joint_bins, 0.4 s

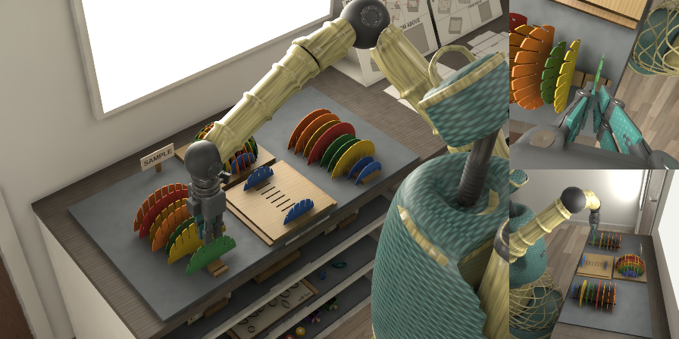R joints 129 -11 72 97 130 65 0, 474 355 890, -1 -1 -100, -100 -5 1, 10. Torso joints 450. Base. Camera -450 907 2063, 60 -44 -67, -60 -80 0

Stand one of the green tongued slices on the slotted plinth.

127 127 127 128 127 127 128 23 128 128 128 128
